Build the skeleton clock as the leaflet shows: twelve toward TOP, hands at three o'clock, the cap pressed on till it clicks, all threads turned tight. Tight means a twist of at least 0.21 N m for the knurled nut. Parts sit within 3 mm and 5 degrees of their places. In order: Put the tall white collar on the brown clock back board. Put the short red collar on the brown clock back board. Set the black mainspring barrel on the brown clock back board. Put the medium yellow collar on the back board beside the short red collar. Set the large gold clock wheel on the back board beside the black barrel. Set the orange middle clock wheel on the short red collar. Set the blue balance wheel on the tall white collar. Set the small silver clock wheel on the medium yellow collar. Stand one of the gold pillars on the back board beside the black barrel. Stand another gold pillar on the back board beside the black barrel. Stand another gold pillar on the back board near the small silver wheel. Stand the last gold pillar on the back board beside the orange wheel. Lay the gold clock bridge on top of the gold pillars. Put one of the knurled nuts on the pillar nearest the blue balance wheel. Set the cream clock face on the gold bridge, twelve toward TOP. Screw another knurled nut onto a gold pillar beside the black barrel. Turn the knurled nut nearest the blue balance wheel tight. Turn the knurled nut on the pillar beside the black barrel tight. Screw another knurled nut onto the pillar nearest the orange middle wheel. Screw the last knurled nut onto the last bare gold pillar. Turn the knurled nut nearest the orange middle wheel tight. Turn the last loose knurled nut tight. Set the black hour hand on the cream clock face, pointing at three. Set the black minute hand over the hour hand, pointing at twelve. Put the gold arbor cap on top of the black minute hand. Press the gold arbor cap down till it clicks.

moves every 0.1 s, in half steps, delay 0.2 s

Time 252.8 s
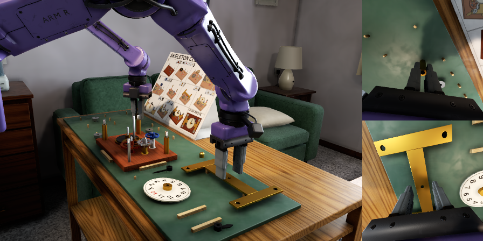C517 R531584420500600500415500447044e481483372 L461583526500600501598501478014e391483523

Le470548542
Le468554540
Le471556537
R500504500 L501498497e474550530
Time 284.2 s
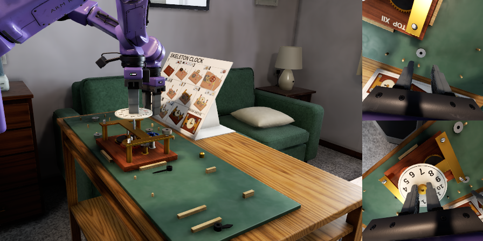C517 R466560467500600500484500599020e471472390 L475574514500600499431500572040e399484516

R499510498
R499510498
R499510498
R500512500
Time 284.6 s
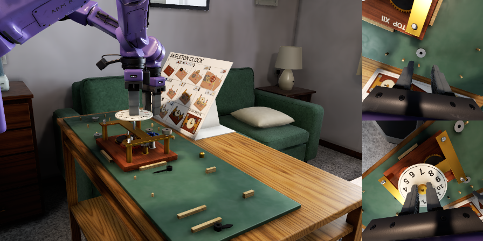C517 R466561467500600500484500599020e471472390 L475574514500600499431500572040e399484516

R500514500
R500514500
R500516500
R500516500
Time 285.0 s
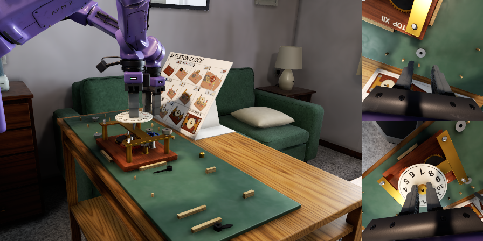C517 R466563467500600500484500599020e471473391 L475574514500600499431500572040e399484516

R500516500
R500514500
R500514500
R500516500
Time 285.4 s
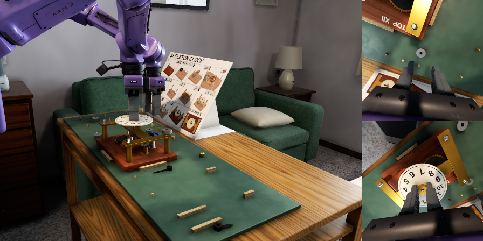C517 R466565467500600500484500599020e472474392 L475574514500600499431500572040e399484516

R500516500
R500516500
R500516500
R500516500
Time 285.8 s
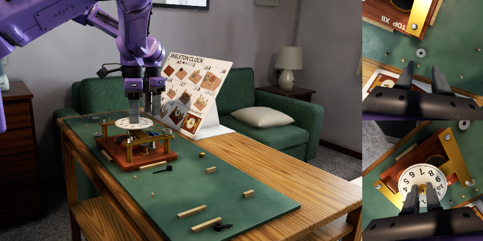C517 R466568467500600500484500599020e472475392 L475574514500600499431500572040e399484516

R500516500
R500516500
R500516500
R500516500
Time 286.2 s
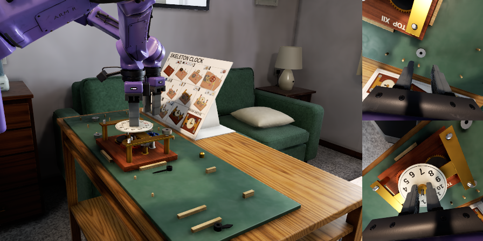C517 R466570467500600500484500599020e473477393 L475574514500600499431500572040e399484516

hold
hold
hold
R500504500500500500517
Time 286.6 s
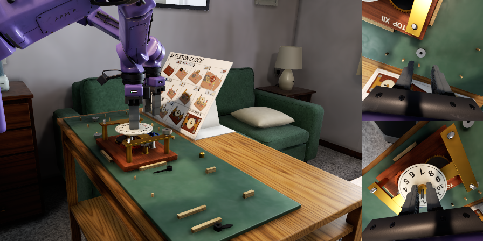C517 R466572467500600500484500599020e473477394 L475574514500600499431500572040e399484516

hold
hold
hold
R499498498
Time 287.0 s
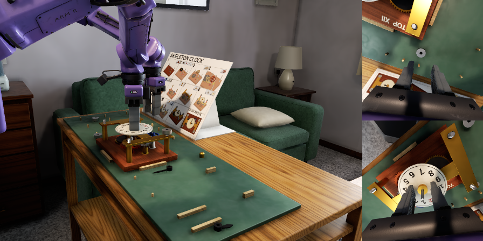C517 R466572467500600500484500599037e473478394 L475574514500600499431500572040e399484516

R501484497500498500500
R503464498 L500504500500498500500
R515444493500494500500 L498512497500486500500
R527436486500488500500 L496522490500468500500
R546450476500478500500 L495536484500448500500
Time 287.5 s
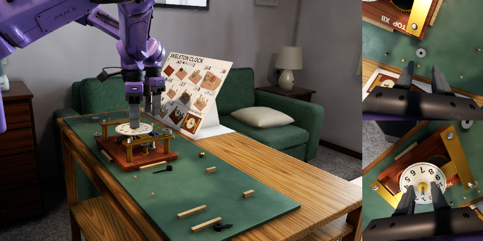C517 R467567467500600500483500598037e473475392 L475574514500600499430500571040e399484516

R565476465500470500500 L495546480500432500500
R578504459500464500500 L493554481501432502500
R583520459500462500500e516510465 L494556483501442502500
R576528460498464501500 L495554489500462500500
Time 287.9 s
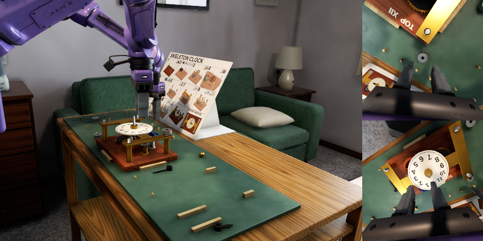C517 R476561462500600501468499595037e474474385 L474580511500600500410500545040e402484512

R568528465498468501500 L497550495500478500500e511520498
R555524471500474500500 L497540499
R541518479499480498500 L500528500
R525512487
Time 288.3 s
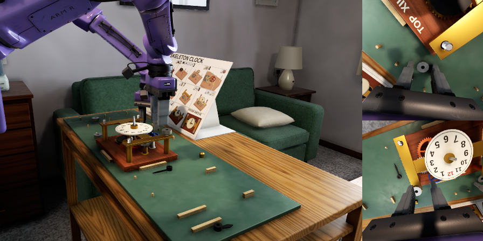C517 R488565456499600500451499587037e477477380 L474588510500600500404500528040e405487511

L500508500
L500504500
hold
hold
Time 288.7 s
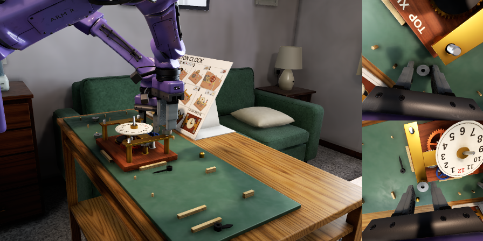C517 R491566454500600500447500585037e478478379 L474590510500600500404500528040e405488511

hold
hold
hold
L497502499
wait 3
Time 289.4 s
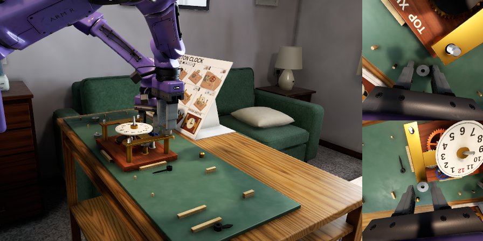C517 R491566454500600500447500585037e478478379 L474590509500600500404500528040e405488511

L500500500500500500460
hold
hold
L500502500
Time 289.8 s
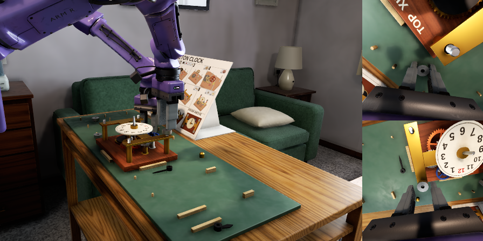C517 R491566455500600500447500585037e478478379 L473590509500600500404500528027e405488511

R500502500500496500500 L500498500
R500506500500484500500 L496480498500498500500
R500512500500472500500 L493456493500496500500
R500522500500474500500 L484426486500492500500
R500530500 L474406476500488500500
R499528498 L461394463500480500500e449406489
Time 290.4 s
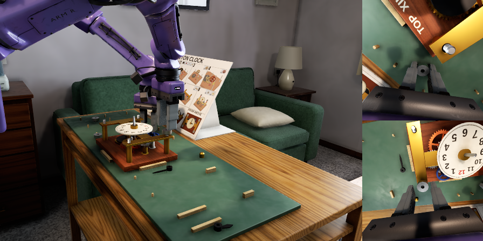C517 R491567455500600499441500581037e478478380 L473587509500600500404500527027e404486511

R499520498500498500500 L446398451500474500500
L430424435500464500500
R500506500 L415456423498458501500
L407482414498452501500e454422451
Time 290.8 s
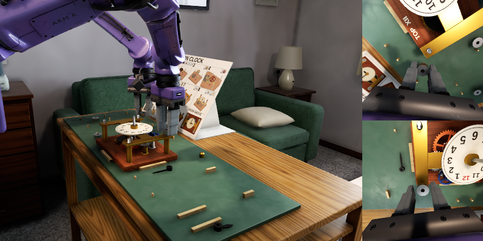C517 R491571455500600499435500576037e479480380 L467569503501600500401501516027e395468508

L404496413499450503500e458432446
L408504418499452503500
L416506427499458503500
L434510442498466501500
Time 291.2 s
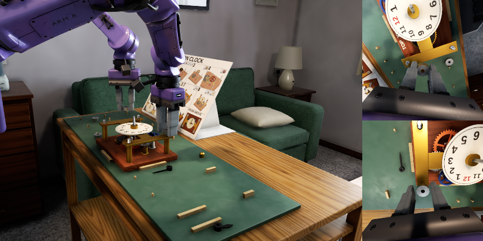C517 R491571454500600499435500576037e479480380 L454565491501600500400501493027e390458502

L453514458500476500500
L474512476500486500500
hold
L496504498
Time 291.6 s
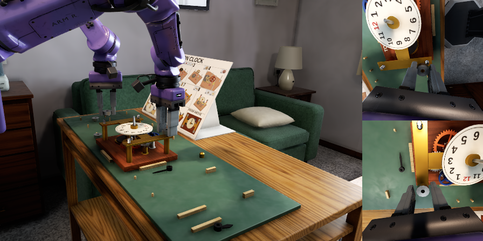C517 R491571454500600500435500576037e479481380 L442567480500600500404500472027e386451492

hold
hold
R498502501500500500463
hold
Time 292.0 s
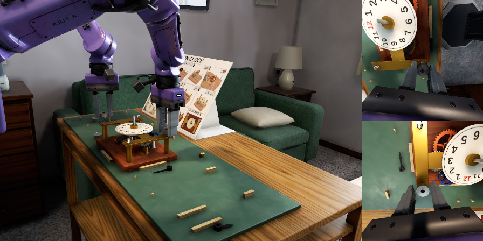C517 R491571455500600500435500576037e479481380 L441567479500600500405500470027e386451492

R500502500
hold
R500502500500524500500 L500504500
R500502500500566500500 L500506500
R500502500502606499500 L500510500
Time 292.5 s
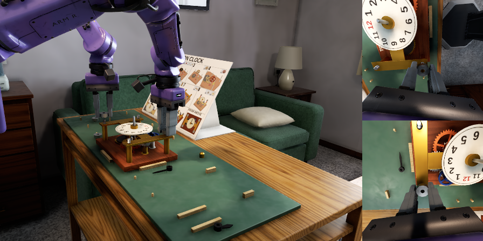C517 R491571455500600499436500577026e479481380 L441567479500600500405500470027e386451492

R500502500502630499500e494486501 L500510500
R500502500502638499500 L500512500
R500502500500640500500 L500510500
R500502500500642500500 L499510498
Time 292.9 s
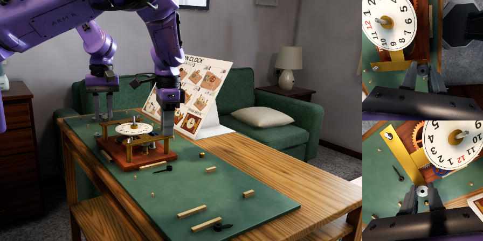C517 R491571455500600500487500599025e478480381 L441568479500600500405500470027e386452491

R500502500502642499500e490484504 L499510498
R500502500502642499500 L499510498
R500502500500642500500 L500512500
R500502500500642500500 L500510500
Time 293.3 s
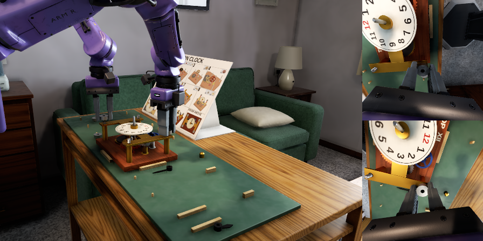C517 R491571455500600500569500572025e477478382 L441570479500600500405500470027e388452491

R500502500500642500500e486480508 L500510500
R500502500500642500500
R500502500499642498500
R500502500499642498500
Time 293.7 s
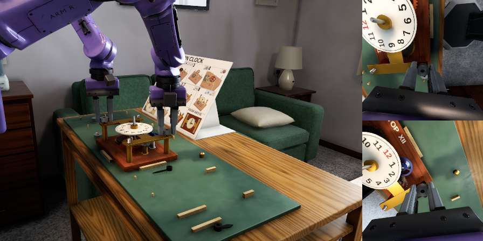C517 R491571455499600500600501501025e476476383 L441571479500600500405500470027e388453491

R500502500500458500500
hold
hold
hold
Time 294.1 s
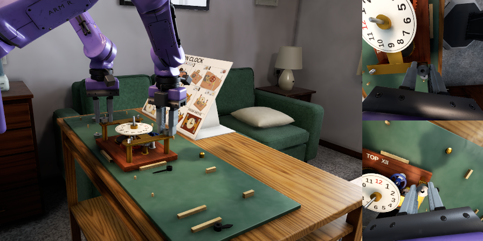C517 R491571455500600500593500464025e475475384 L441571479500600500405500470027e388453491

hold
hold
R500502500500546500500e491488505 L500502500500544500500
R500502500500592500500 L500502500500586500500
